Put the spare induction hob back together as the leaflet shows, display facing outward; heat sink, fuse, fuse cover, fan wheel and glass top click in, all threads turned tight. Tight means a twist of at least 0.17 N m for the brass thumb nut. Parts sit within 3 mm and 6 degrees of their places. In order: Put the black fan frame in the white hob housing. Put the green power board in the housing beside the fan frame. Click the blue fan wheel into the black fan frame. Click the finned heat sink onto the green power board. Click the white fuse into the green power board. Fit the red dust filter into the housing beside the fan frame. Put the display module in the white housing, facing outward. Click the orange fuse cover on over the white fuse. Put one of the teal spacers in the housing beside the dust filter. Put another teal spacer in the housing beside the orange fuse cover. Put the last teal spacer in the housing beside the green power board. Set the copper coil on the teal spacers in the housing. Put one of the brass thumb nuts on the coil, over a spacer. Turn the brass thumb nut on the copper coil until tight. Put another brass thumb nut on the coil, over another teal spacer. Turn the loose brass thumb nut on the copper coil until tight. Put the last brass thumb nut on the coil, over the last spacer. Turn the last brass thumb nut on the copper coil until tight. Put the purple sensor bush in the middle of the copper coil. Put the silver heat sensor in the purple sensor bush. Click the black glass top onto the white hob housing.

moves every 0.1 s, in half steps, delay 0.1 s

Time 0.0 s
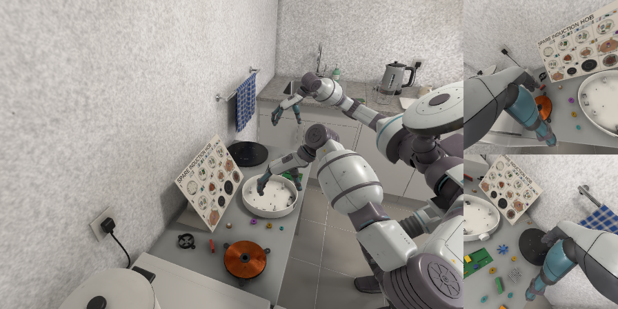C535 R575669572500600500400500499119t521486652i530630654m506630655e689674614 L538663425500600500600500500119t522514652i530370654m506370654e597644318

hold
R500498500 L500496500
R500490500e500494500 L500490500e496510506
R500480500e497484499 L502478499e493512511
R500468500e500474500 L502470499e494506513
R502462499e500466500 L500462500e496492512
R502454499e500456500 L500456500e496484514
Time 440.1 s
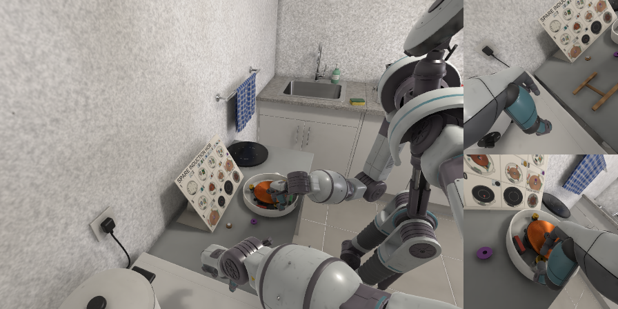C535 R544719460500600501476499597008t524537633i527575635m509555582e653706469 L482689355500600501577500436050t521490653i521394655m508446593e574584265

Rt500501500i500500499m500500501
Rt500499500i500501500m500500502
R502500499i500501500
R502500499t500498500i500501500
Rt500498500i500501500
R500502500500502500500t500496500i500504500
R500502500500506500500t500498500i499504500e503500483
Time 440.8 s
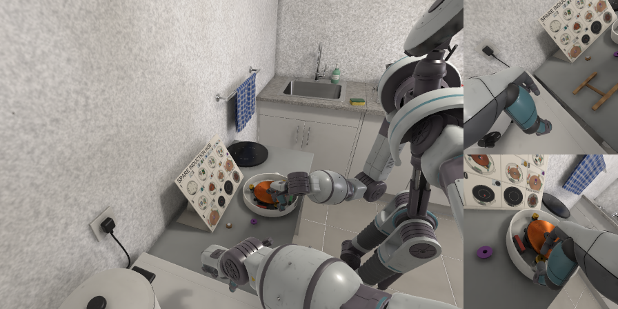C535 R544719460500600501476499597011t524535633i526578635m509555583e653706469 L482689355500600501577501436050t521490653i521394655m508446593e574584265

R500502500500488500500i499504500m500500502e514502502
R498502501500444500500m500499506
R497502504502406499500e546500631
R500502504499390498500t500500501
R500502504499388498500e536474671
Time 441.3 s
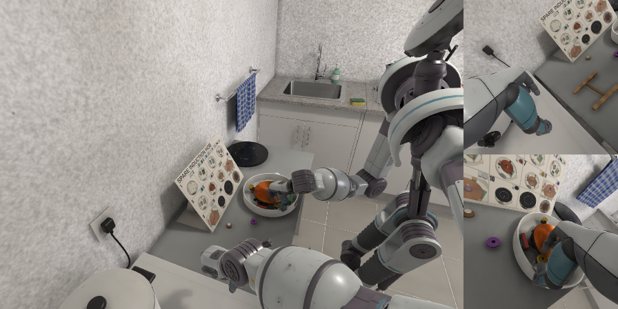C535 R544720459500600502446498584014t524534632i526583635m509554588e658706480 L482689354500600501577501436050t521490653i521394655m508446593e574584265

R498500501497388499500
R496500500497388499500m500500502e508444677
R496500497496388500500m500500503
R497500499495388498500
R498500501494390496500
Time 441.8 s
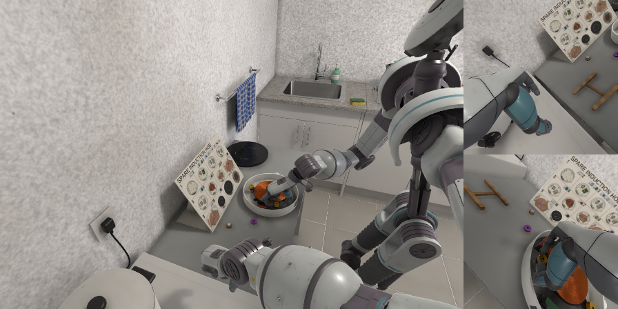C535 R543720460500600504400500501014t524534633i526583635m509554591e660695522 L482689355500600501577501436050t521490653i521394655m508446593e574584265

R496500502494392496500m500500501
R498500501494394496500
R497500499494398496500
R500504496496400495500e414440543
R500506496497398495500
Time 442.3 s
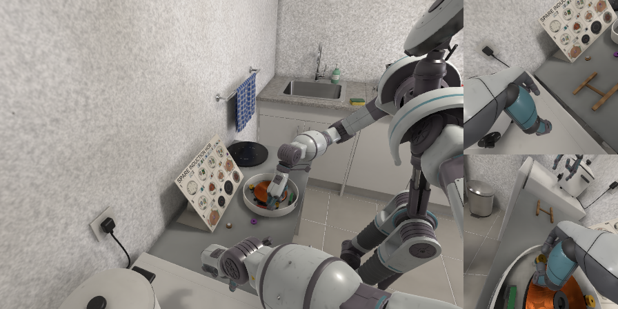C535 R542719459499600503441502419014t524534633i526582635m509554592e644674551 L482689355500600501577500436050t521490653i521394655m508446593e574584265

R503506496499394494500
R503508496502390495500i499503502
R503508496502388495500
R503508496502394495500i499504503
R503508496502430495500
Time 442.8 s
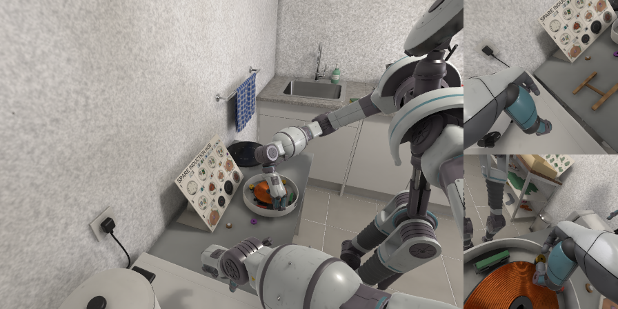C535 R542719458498600500530501405013t524534633i526580633m509554592e619664550 L482689355500600501577500436050t521490653i521394655m508446593e574584265

Ri499504503
Ri499505503
R505508502504500500500
R504508500i499505503
Rt500502500i500501502
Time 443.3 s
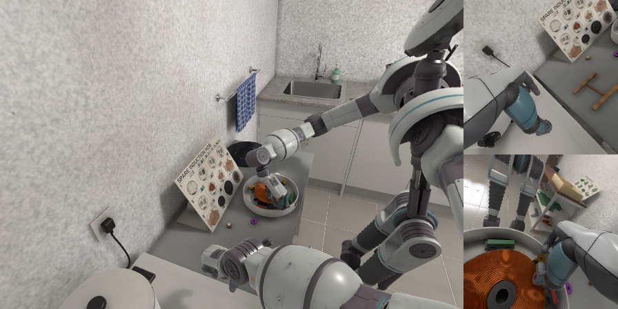C535 R542719458500600500557500418013t524534633i526581635m509554592e609662546 L482689355500600501577500436050t521490653i521394655m508446593e574584265

R502508499503506501500t500505500i500496501
R502508499503510501500
R501508502503510501500t500499500i500496501
Ri500495500
R502508499i501495500
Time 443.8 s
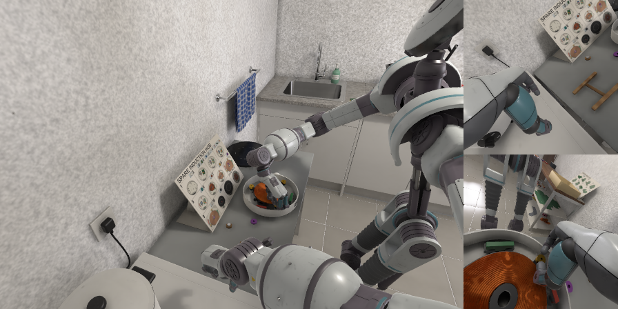C535 R543719458501600501553500415009t524535634i526577635m509554592e610662547 L482689355500600501577500436050t521490653i521394655m508446593e574584265

R500508500503506501500i501495500
R499508503503542501500i501495500
R498508505502582504500i500498500
R499508507502604504500t501503499i500499499
R499508507500608504500t501505498i500498498m500500497
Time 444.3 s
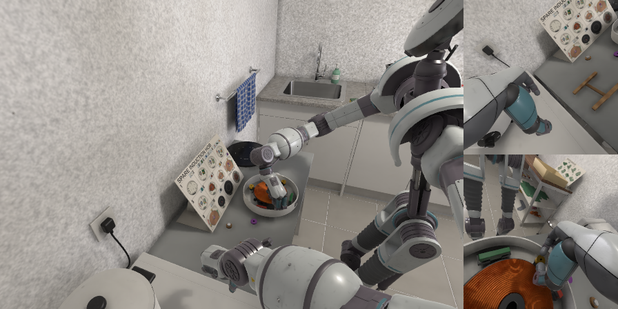C535 R542719458501600501527501404009t523533634i527572636m509554592e618664550 L482689355500600501577501436050t521490653i521394655m508446593e574584265

R498508505500608504500m500499496
R502506504500606504500t501503499m500500496
R502506504500604504500t501502499m500500496e600554473
R504506503500602504500
R504504500502604504500i501495498m500501497
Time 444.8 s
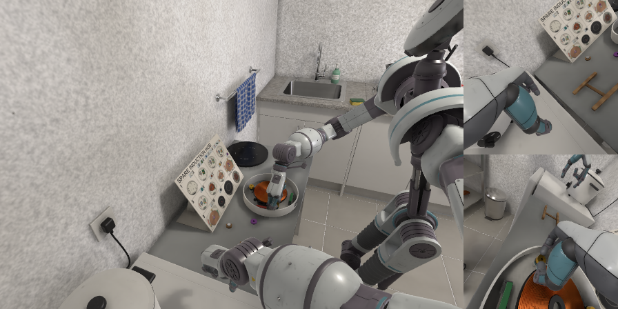C535 R542719459501600501439502421008t524536633i527575635m509554588e643673552 L482689355500600501577501436050t521490653i521394655m508446593e574584265

R504504500502608504500
R504502500502610504500
R504502498504608503500t501502499i501493497m500500498
R505502497504608503500m500500497
R505502497504610503500e509564335
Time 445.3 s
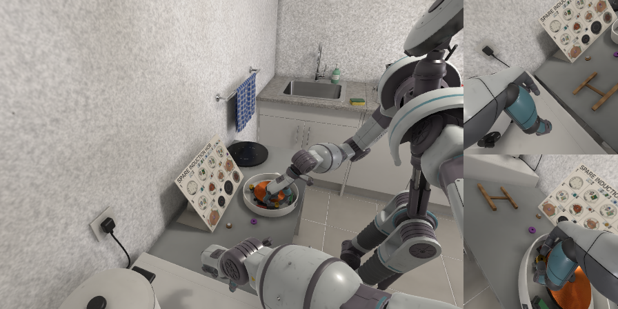C535 R543720460501600500400501503008t524536633i527575636m509555584e660694525 L482689355500600501577501436050t521490653i521394655m508446593e574584265

R505500497505610502500t501503499m500501497
R505500497505610502500e473536334
R505502496504610500500
R505502496504606500500
R504502494504574500500
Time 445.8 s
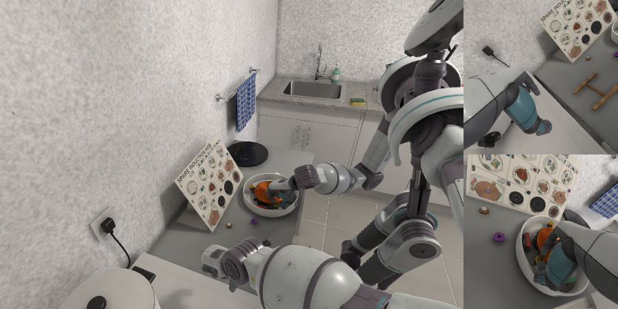C535 R544720460499600499445500584008t523536633i527575635m509556580e658706483 L482689355500600501577501436050t521490653i521394655m508446593e574584265

R502502495504534498500i501493497m500500499
R504504498504508498500
Rm500500499
Ri501494497
R504502498t500501500i500497499
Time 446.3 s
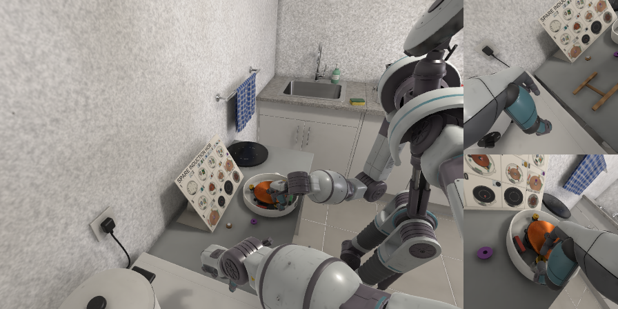C535 R544720460500600501475499597009t524536633i527575636m509556579e653706469 L482689355500600501577500436050t521490653i521394655m508446593e574584265

Rt500499500i500501500
R504500498
Ri500501500
Rt500498500i500501500
Rt500497500i500503500
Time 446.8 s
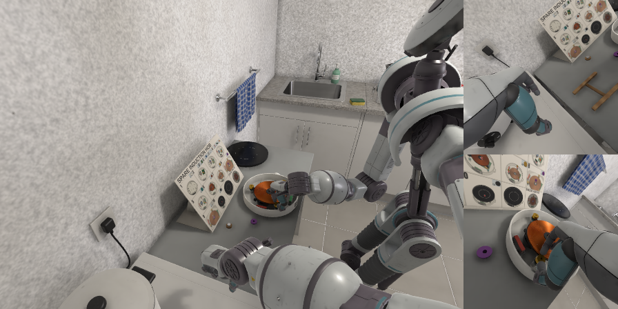C535 R544719460500600502475498597010t523536633i527576636m509556579e653706469 L482689355500600501577501436050t521490653i521394655m508446593e574584265

R499502498500504500500t500496500i499504500
R500502500500506500500t500499500i499505500m500499505e500500482
R498502501500474500500m500498509
R499502503499430498500m500499508
R498500505501402497500t500501501e545496638
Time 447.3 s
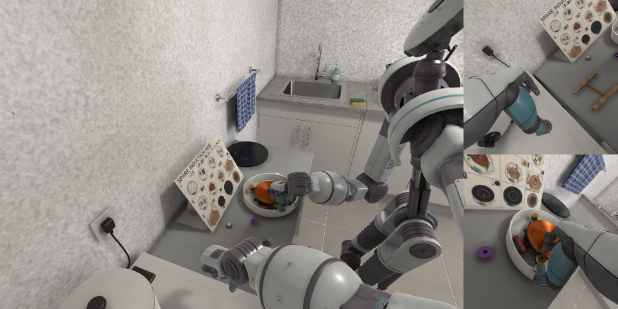C535 R544720459500600501471499596015t524533633i526582636m509554584e654706469 L482689355500600501577501436050t521490653i521394655m508446593e574584265

R500500504500396500500
R499502503498394501500m500500501e532474664
R497502499497394499500m500500503
R496500500497394499500m500500503
R496498500495394498500m500500503e489432664
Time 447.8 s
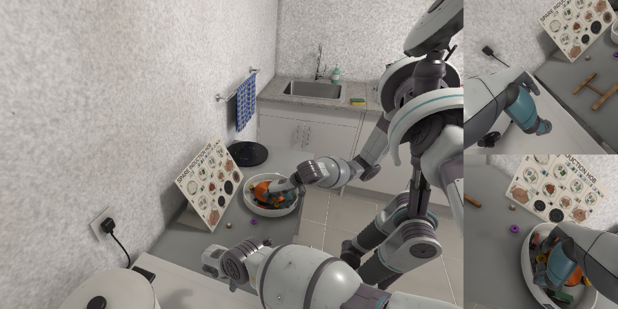C535 R543720460501600504407499538014t523534634i526582636m509554589e662702506 L482689355500600501577500436050t521490653i521394655m508446593e574584265

R498500501495394498500t501500500
R498498501495394498500
R499502498494394496500m500500501
R497500499494398496500
R496498502495430498500
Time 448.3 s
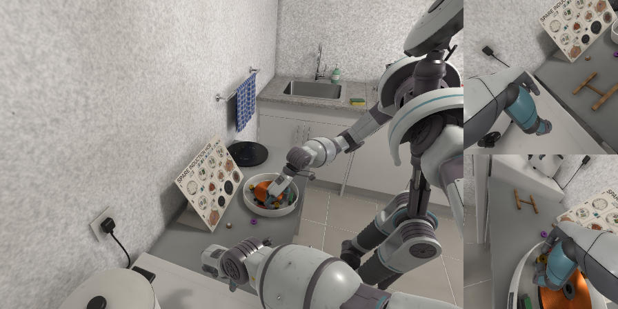C535 R543720459500600504410501456014t524534634i526582636m509554592e652683542 L482689355500600501577500436050t521490653i521394655m508446593e574584265

R500500500495468498500i500501500
hold
hold
R500502500499506498500t500501500i500499500
R499502503500512500500t500505500i501495500
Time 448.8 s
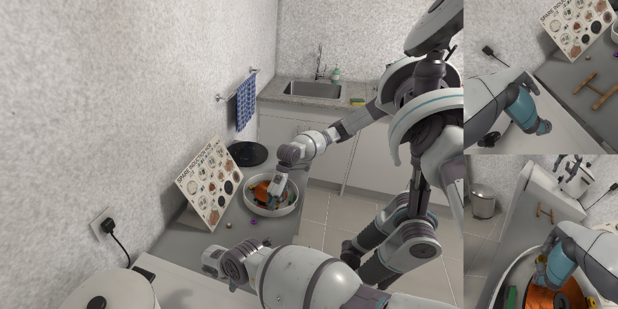C535 R542720459499600501436501423014t524534634i526583635m509554593e646675550 L482689355500600501577500436050t521490653i521394655m508446593e574584265

R498500501500510500500
R500500500t500499499i501495500
Ri500495500
Ri500495500
Rt500504499i500497498m500500499
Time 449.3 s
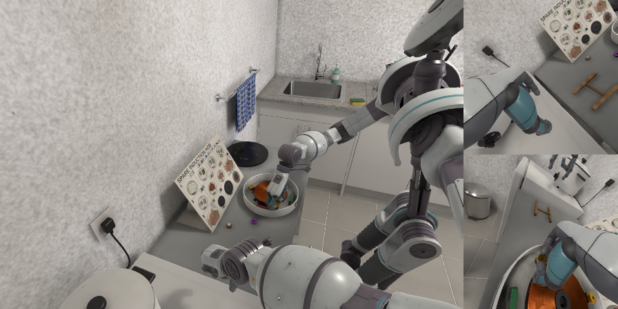C535 R542720459500600501431501427010t524535633i527577635m509554593e647676549 L482689355500600501577501436050t521490653i521394655m508446593e574584265

R501502502500504500500t501513496i502490494m500500497
R501500502500522500500t502521492i504483490m500499496
R501500502500542500500t502522490i504481488m500500496
R502500499500554500500t503523489i503478487m500500496
R504500498501552502500m500500496
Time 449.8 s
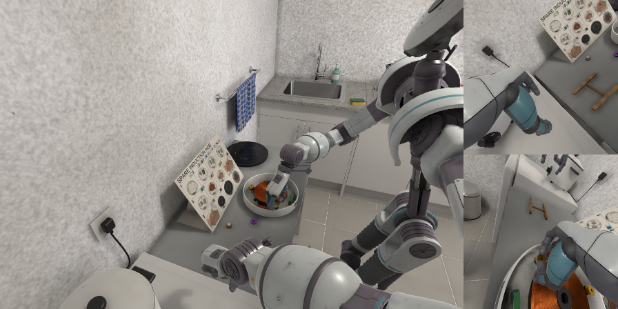C535 R542719460500600501421501438007t524537633i531575635m509554589e650679546 L482689355500600501577501436050t521490653i521394655m508446593e574584265

R500500500501536502500m500500496
Rm500500496
hold
Rm500500496
R501502502502504499500
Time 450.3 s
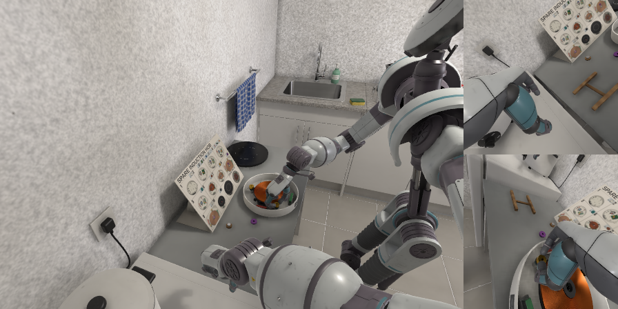C535 R543719460500600501409500460007t522537633i526576636m509554582e655685539 L482689355500600501577501436050t521490653i521394655m508446593e574584265

R501502502500516500500
R501502502501530502500m500502499
R501502502501540502500
R501500502500542500500
R501500502500542500500
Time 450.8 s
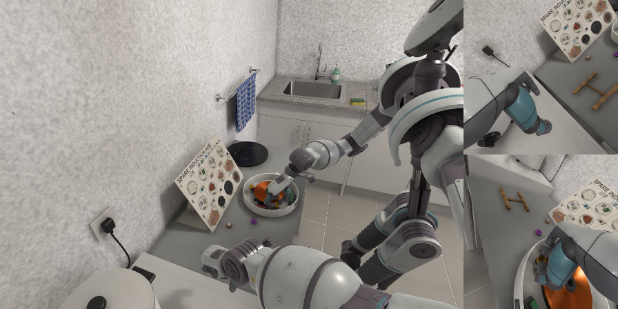C535 R543720460500600501403500476008t522537633i526576636m509556579e658689533 L482689355500600501577501436050t521490653i521394655m508446593e574584265

R501500502503542501500
R501500502503542501500
R501500502500540500500
R503500501500540500500e505524445
R503500501503540501500
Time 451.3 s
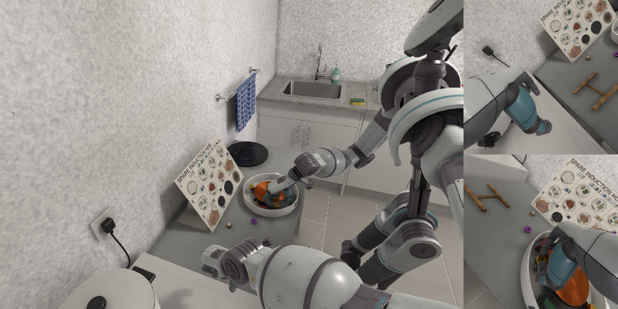C535 R543720460500600501401500511008t520537633i526575636m509556579e662697519 L482689355500600501577501436050t521490653i521394655m508446593e574584265

R502502499503542501500t509523488
R502500499502540499500
R504502498502530499500
R500500500500490500500
hold
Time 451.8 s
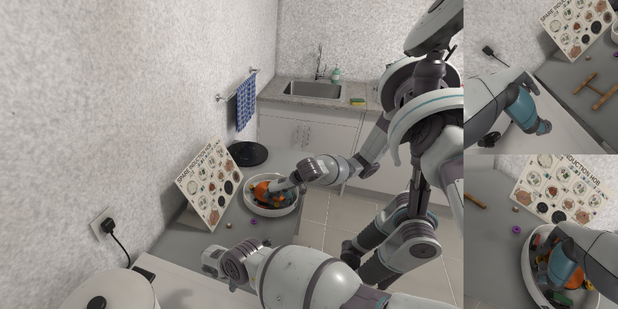C535 R543720460500600501409500542008t519538633i526575636m509556579e662702504 L482689355500600501577501436050t521490653i521394655m508446593e574584265

hold
Ri504479488
hold
Rt505515493i502487493
Rt500503499i499497499
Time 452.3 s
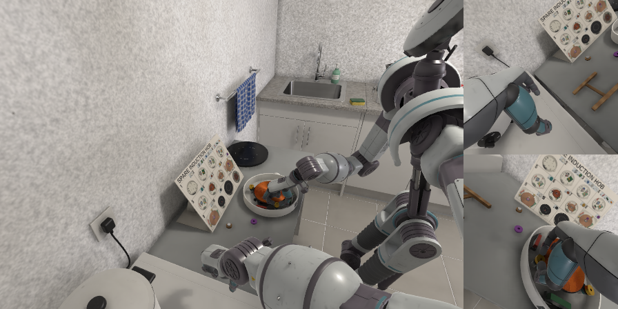C535 R543719461500600501406500534008t523537634i529575636m509556579e663701509 L482689355500600501577501436050t521490653i521394655m508446593e574584265

R500498496t499500500i499501500
Rt499499500i499501500
R499500498t500498500i499502500
hold
Rt500495500i499505500
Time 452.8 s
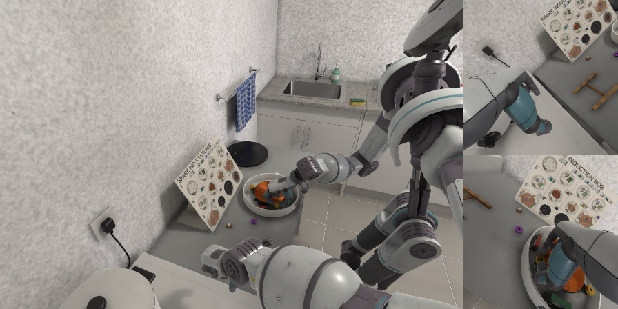C535 R543719460500600501406500534009t522536634i527576636m509556579e663701508 L482689355500600501577500436050t521490653i521394655m508446593e574584265

Rt501494500i499508499m500499506
Rt502496500m500498509
R500498500t502500500m500498509
R500492500m500500507
R500482500m500501505
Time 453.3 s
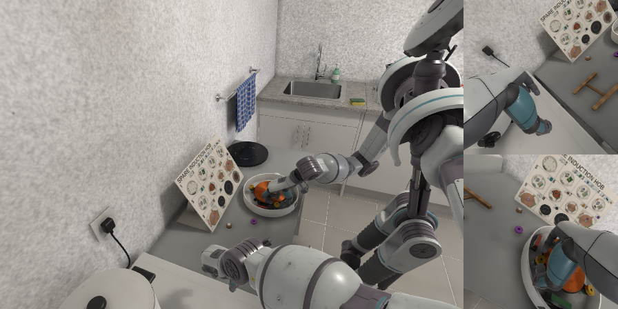C535 R543719460500600501406500534018t523531634i526584635m509554588e662701508 L482689355500600501577500436050t521490653i521394655m508446593e574584265

R500476500
R500476500
R500482500e490498507
R500490500
hold
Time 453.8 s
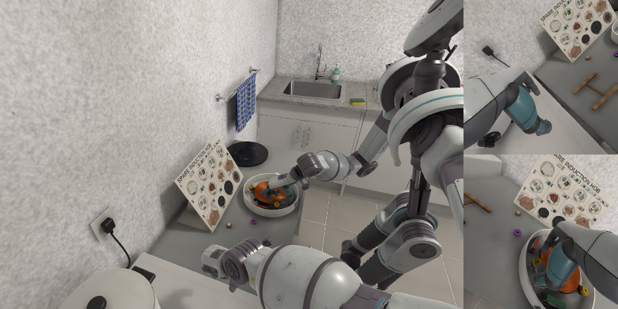C535 R543714460500600501406499534017t524532634i526585635m509555592e660701508 L482689355500600501577501436050t521490653i521394655m508446593e574584265

R500500500
hold
R494500496t500497500i499503500
R477496484500498500500t500496500i499504500
R459496469500496500500
R441500455500494500500
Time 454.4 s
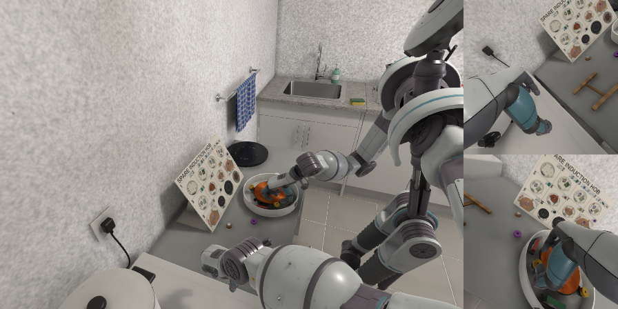C535 R541713459500600501406499534021t524530633i525587635m509555592e658701508 L482689355500600501577500436050t521490653i521394655m508446593e574584265

R433506445500492500500
R429510443e433500461
R439512449498496501500e442498465
R456512463
R476510478
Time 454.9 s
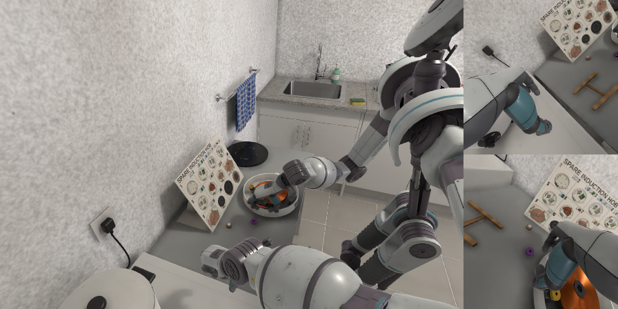C535 R525715446500600501404500529023t524528633i525589635m509555592e641701498 L481689355500600501577500436050t521490653i521394655m508446593e574584265

R489504492
hold
R500500500
hold
hold
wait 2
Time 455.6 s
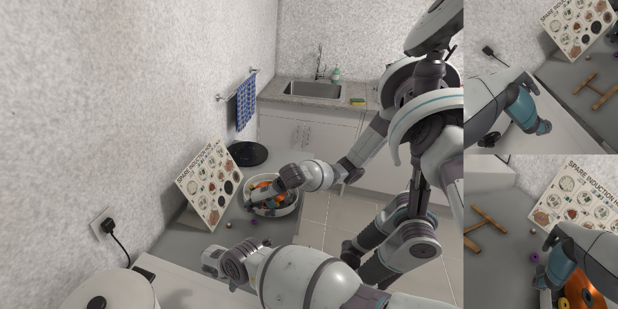C535 R522716443500600500404500529023t524528633i525589635m509555592e639701495 L482689355500600501577500436050t521490653i521394655m508446593e574584265

R485512505
R471526509
R465538510
R468542508
R482542504
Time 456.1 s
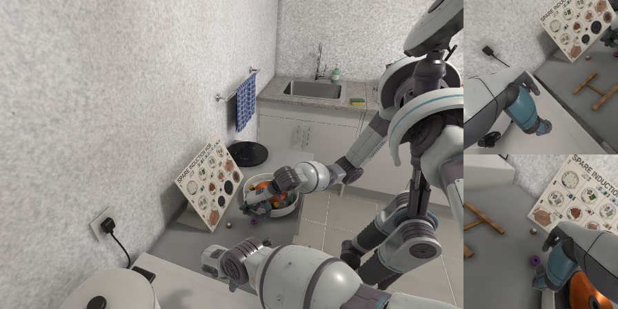C535 R516722445500600500404500529023t524528634i525589635m509555592e637701495 L482689355500600501577500436050t521490653i521394655m508446593e574584265

R495540503
R503532501
R501522502
Re501498506
hold
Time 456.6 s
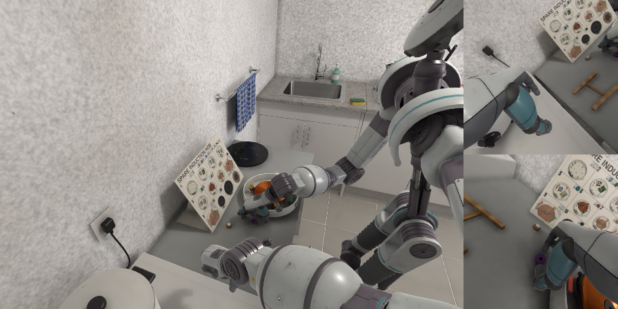C535 R515730445500600500404500529023t524528634i525589635m509555592e638701495 L482689355500600501577501436050t521490653i521394655m508446593e574584265

hold
hold
Rt500502500i500498500
Rt500505500i500495500
hold
Ri500495500
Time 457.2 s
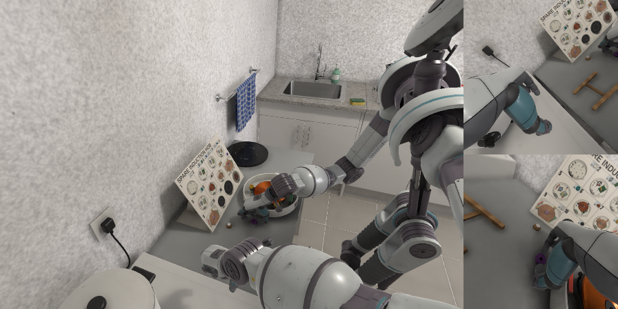C535 R515730445500600500404500529020t524530634i525586635m509555592e638701495 L482689355500600501577501436050t521490653i521394655m508446593e574584265

Ri500495500
Rt500501500i500495500
Rt500502500i500495500
Rt500503500i500495500
Rt500500499i500499500
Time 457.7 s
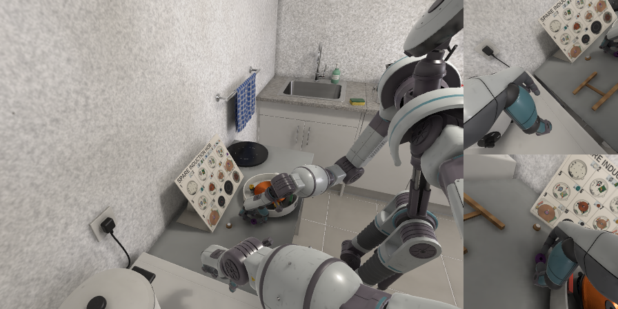C535 R515730445500600500404500529012t524534634i526579635m509555592e638701495 L482689355500600501577500436050t521490653i521394655m508446593e574584265

Rt500501499i500498499
Rt501503498i501498498m500500497
Rm500499496
Rt501504499i501496499m500500496
Ri500495499m500500496
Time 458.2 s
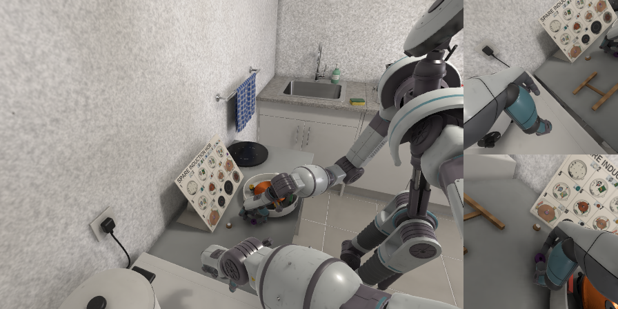C535 R515730445500600500404500529011t524535633i526578635m509555591e638701495 L482689355500600501577500436050t521490653i521394655m508446593e574584265

Ri500494498m500500496
Rt500505498i501494498m500500496
R500498500
R500494500m500500496
R500488500
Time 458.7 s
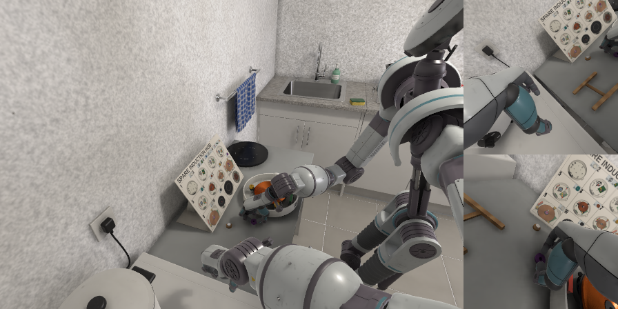C535 R515730445500600500404500529011t524535634i526578635m509555584e638701495 L482689355500600501577500436050t521490653i521394655m508446593e574584265

R500480500m500500497
R500466500m500501497
R501454502
R507446510
R515446522502498499500e492492530
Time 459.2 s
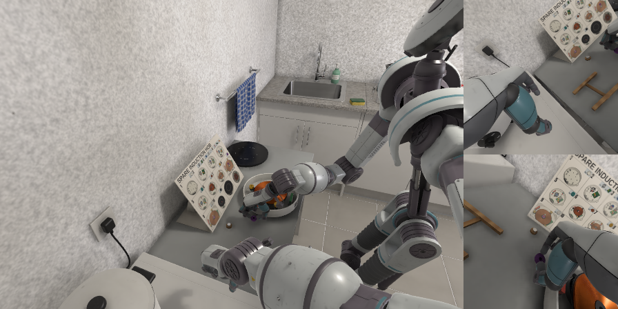C535 R515723446500600500404500529011t524535634i527578636m509555579e636701495 L482689355500600501577501436050t521490653i521394655m508446593e574584265

R530446546502494499500e502484565
R545450567501492497500e521482583
R555466585499492498500e546484584
R559484589499490498500e564484585
R561500593501490497500e576480586
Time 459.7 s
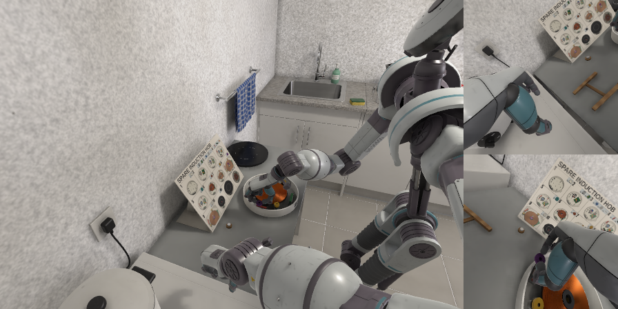C535 R523710458499600501403499524011t524535634i527578636m509556578e640697510 L482689355500600501577501436050t521490653i521394655m508446593e574584265

R557504593501490497500e577474585
R549504585501492497500e571472575
R538502573500494500500e558472563
R527506553500496500500
R519514535
